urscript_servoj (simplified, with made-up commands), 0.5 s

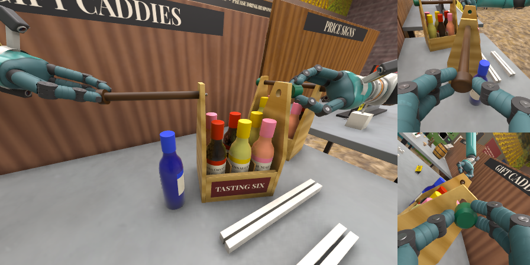R joints 28 62 -15 75 154 -83 -51, 452 -298 247, 10 99 0, 64 -6 77, 20, tips 0 -19 145, 12 17 146, -12 20 146. L joints 109 64 -130 88 -154 -57 -34, 485 118 249, -4 -93 -37, -100 4 1, 18, tips 0 17 145, 12 -17 146, -12 -19 146. Torso joints 485. Base. Head -11 26. Camera 198 -18 293, 88 -18 -43, -20 -98 0
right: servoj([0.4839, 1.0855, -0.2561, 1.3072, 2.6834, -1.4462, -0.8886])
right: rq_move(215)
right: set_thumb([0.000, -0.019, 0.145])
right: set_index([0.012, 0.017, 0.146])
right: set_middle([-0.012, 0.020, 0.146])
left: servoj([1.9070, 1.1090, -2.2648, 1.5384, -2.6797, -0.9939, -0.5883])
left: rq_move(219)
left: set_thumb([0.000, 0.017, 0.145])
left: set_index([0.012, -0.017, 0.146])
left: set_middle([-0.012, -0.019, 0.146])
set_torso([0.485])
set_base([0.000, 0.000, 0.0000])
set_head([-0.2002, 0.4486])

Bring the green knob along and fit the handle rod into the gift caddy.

right: rq_move(245)
right: set_thumb([0.000, 0.002, 0.136])
right: set_index([0.012, 0.002, 0.141])
right: set_middle([-0.012, 0.000, 0.138])
left: servoj([1.9147, 1.0419, -2.2116, 1.6053, -2.6313, -0.8653, -0.5921])
left: rq_move(248)
left: set_thumb([0.000, -0.003, 0.136])
left: set_index([0.012, -0.004, 0.142])
left: set_middle([-0.012, 0.002, 0.138])
set_base([0.000, 0.000, -0.0001])
